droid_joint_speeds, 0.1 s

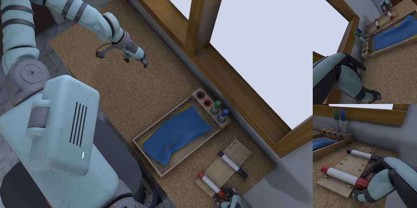R joints 28 83 -77 98 26 22 75, 355 -331 18, -8 64 -77, 99 12 0, 22, tips 12 15 104, 13 64 105, 5 36 62. L joints 69 85 -83 128 84 -35 16, 396 204 173, 0 0 -100, -55 84 0, 37, tips 12 -6 105, 13 -73 106, 5 -36 62. Torso joints 259. Base. Camera 95 -282 1352, 21 26 -94, 78 -63 0

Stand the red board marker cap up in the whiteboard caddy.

[0.00, 0.00, 0.00, 0.00, 0.00, 0.00, 0.00, 0.80, 0.000, 0.020, 0.000, 0.000, -0.020, 0.000, 0.000, 0.000, 0.000, 0.00, 0.00, 0.00, 0.00, 0.00, 0.00, 0.00, 0.55, 0.000, 0.000, 0.000, 0.000, 0.000, 0.000, 0.000, 0.000, 0.000, 0.000, 0.000, 0.000, 0.00]
